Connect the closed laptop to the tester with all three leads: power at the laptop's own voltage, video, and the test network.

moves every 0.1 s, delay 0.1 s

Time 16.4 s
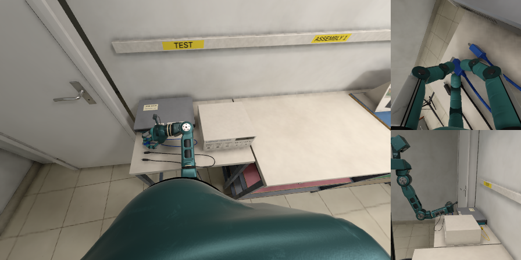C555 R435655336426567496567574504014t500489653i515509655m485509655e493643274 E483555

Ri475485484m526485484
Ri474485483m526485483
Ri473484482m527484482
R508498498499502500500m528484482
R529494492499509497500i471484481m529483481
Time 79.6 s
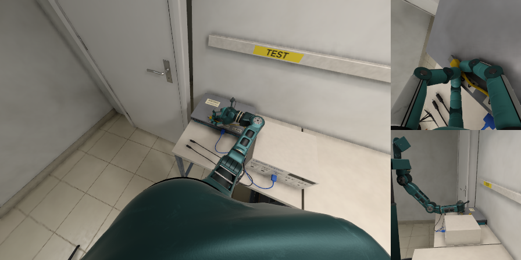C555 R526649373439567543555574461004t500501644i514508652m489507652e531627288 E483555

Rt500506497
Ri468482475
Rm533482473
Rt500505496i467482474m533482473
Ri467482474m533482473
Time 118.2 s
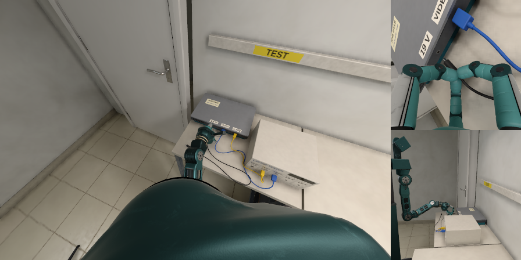C555 R520659353529572564470570435001t500495633i509505637m491505637e496650242 E483555

R502499506
R502500506
R503500506
R503500506
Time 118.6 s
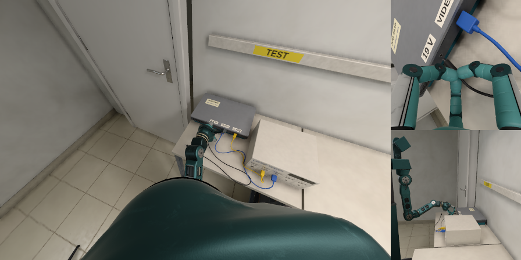C555 R521659355529572563470569434001t500495633i509505637m491505637e496650245 E483555

R502500505
R502500504
R502499503
R501499503
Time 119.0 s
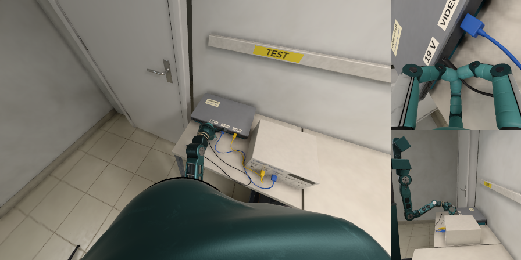C555 R522659357529572563470569434001t500495633i509505637m491505637e496650247 E483555

R501500503
hold
R501500503
hold
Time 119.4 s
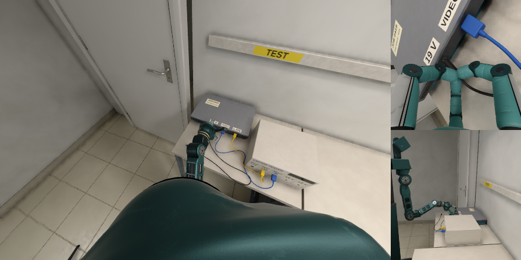C555 R522659358529572563470569434001t500495633i509505637m491505637e496650248 E483555

hold
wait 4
R502500504t500505497i487492489m513493490
R503499505t500507496i484491487m515491487
R503499507t500507495i484491486
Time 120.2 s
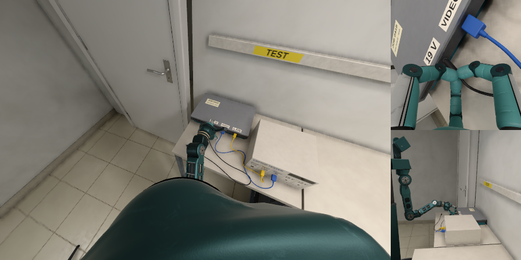C555 R522659358529572563470569434001t500495633i509505637m491505637e496650248 E483555

R503500508
R504500508
R504500509
R504500509
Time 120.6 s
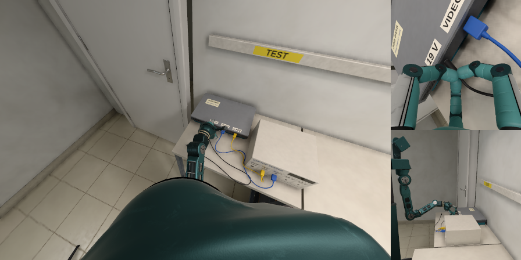C555 R523659359529572562470569434001t500495633i509505637m491505637e496650250 E483555

hold
hold
hold
hold
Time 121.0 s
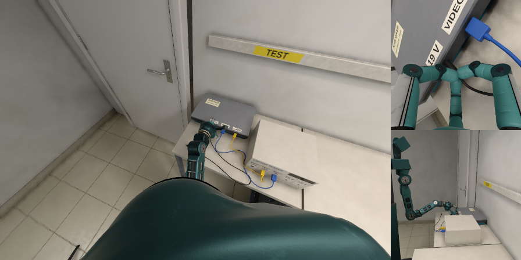C555 R523659360529572563470569434001t500495633i509505637m491505637e496649250 E483555

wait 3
Rt500506497i485491488m515491488
R500500502t500505497i486492489m513492489
R500500500t500504498i488493490m512493490
R499500499i488493491m511493491
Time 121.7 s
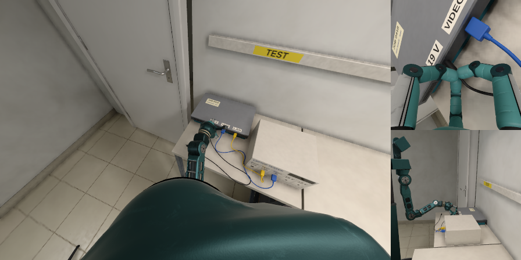C555 R523659360529572563470569434001t500495633i509505637m491505637e496649250 E483555

R499500498t500503499i489494492m511494492
Rm510494492
Ri490494492
Rm510494492
hold
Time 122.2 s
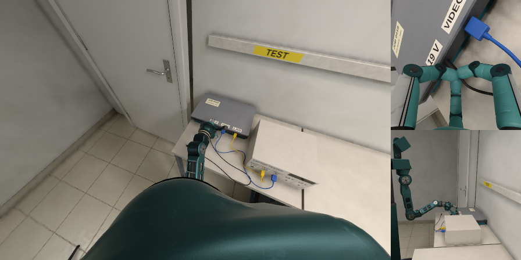C555 R523659359529572563470569435001t500495634i509505637m491505637e496649249 E483555

R500500500t500499500i494497495m506497495
R500500501t500491502i502501498m498501498
Rt500486503i507504499m493504499
R499499500t500487502i508505499m492505499
R499499498
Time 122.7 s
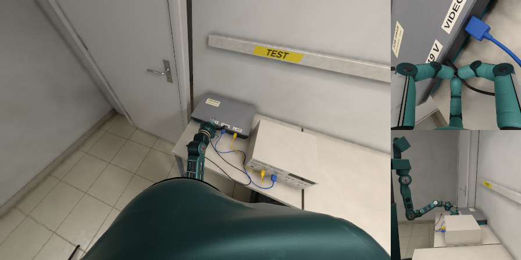C555 R523659360529572563470569435017t500483636i514508636m486508636e496649249 E483555

R498498496
R497496493
R496494491
R495492489
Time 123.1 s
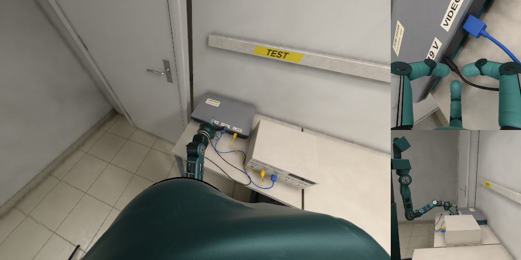C555 R522657358529572563470569435024t500480636i517510636m483510636e496650248 E483555

R495491488
R495491489
R496493491
R498496495
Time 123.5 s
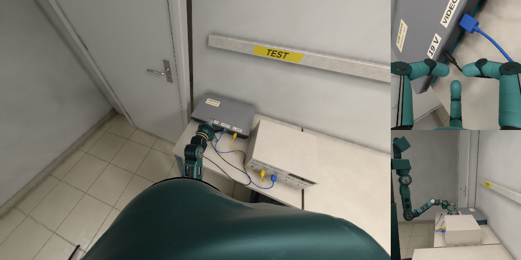C555 R520654353529572563470569435024t500480636i517510636m483510636e496650245 E483555

hold
hold
R493492499509500497500t500502500i499499500m501499500
R485484498517498494500t500502499i498499499m502499499
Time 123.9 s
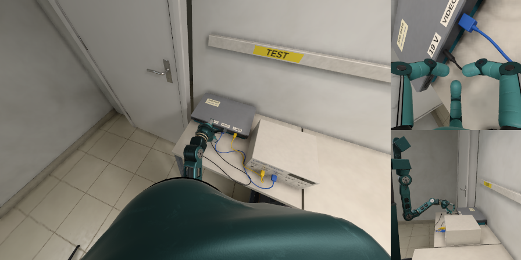C555 R519653352530571564470570436024t500480636i517510636m483510636e496650244 E483555

R480480495520494492500t500501500i499499500m501499500
R479479493519490492500t500502499i498499499m502499499
R480481492517485494500t500499501i501500501m499500501
R484483492515482495500t500500501i500500501m500500501
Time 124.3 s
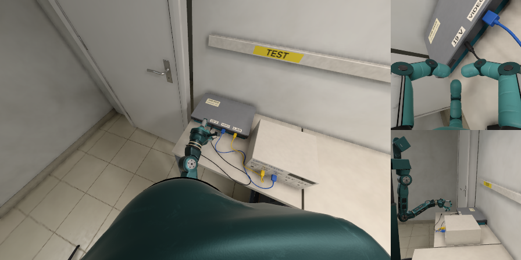C555 R510642350526544586487590458020t500482636i516509636m484509635e496649229 E483555

R488489492510480497500
R490495493504478499500
R492499494501477500500
R494505495497476500500
